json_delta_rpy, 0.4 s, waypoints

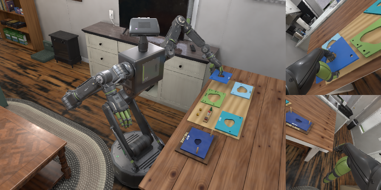R 298 -418 1089, 0 0 -100, 100 0 0, 96, tips 15 -12 123, 21 106 124, 4 106 125, -13 107 122, -28 104 102. L 266 593 934, 7 1 -100, -96 -26 -7, 42, tips 16 -22 124, 24 -79 125, 6 -79 126, -9 -41 57, -21 -41 52. Base. Camera 950 -938 1829, -57 58 -58, 70 71 2

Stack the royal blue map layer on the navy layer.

{"right": {"position": {"x": 0.3, "y": 0.2, "z": 0.4}}, "left": {"position": {"x": 1.4, "y": -0.2, "z": 5.5}, "rotation": {"roll": 0.0, "pitch": -0.2, "yaw": 0.0}, "grip": 0.28, "thumb": {"thumb_x": 1.4, "thumb_y": -16.3, "thumb_z": -3.4}, "index": {"index_x": -0.3, "index_y": 8.6, "index_z": -0.9}, "middle": {"middle_x": -0.6, "middle_y": 8.3, "middle_z": -1.8}, "ring": {"ring_x": -1.0, "ring_y": -0.9, "ring_z": -0.7}, "little": {"little_x": 0.0, "little_y": -1.0, "little_z": -0.8}}, "base": {"forward": 0.1, "left": -0.1, "turn_left": 0.0}}
